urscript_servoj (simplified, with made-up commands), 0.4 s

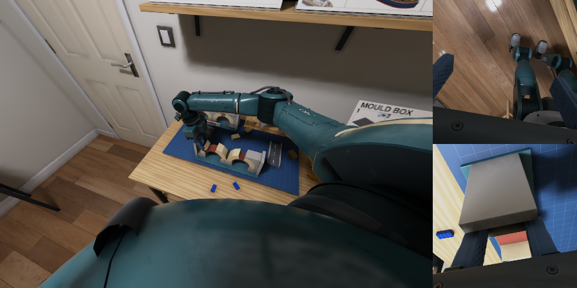R joints 71 22 -86 68 76 -99 4, 497 -169 915, -23 -21 -95, 69 -73 0, 39. L joints 147 75 -121 130 -64 101 -127, 300 301 1193, 0 0 -100, 0 -100 0, 110. Torso joints 486. Base. Head -26 50. Camera 98 -34 1410, 57 -28 -77, -44 -90 0
right: servoj([1.2378, 0.3869, -1.4996, 1.1954, 1.3261, -1.7257, 0.0636])
right: rq_move(164)
left: servoj([2.5687, 1.3175, -2.1069, 2.2662, -1.1143, 1.7610, -2.2138])
left: rq_move(0)
set_torso([0.486])
set_base([0.000, 0.000, 0.0000])
set_head([-0.4609, 0.8757])

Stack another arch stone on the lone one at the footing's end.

right: servoj([1.2219, 0.3825, -1.5063, 1.1873, 1.3083, -1.7043, 0.0650])
right: rq_move(173)
set_base([0.000, 0.000, -0.0001])
set_head([-0.4605, 0.8739])
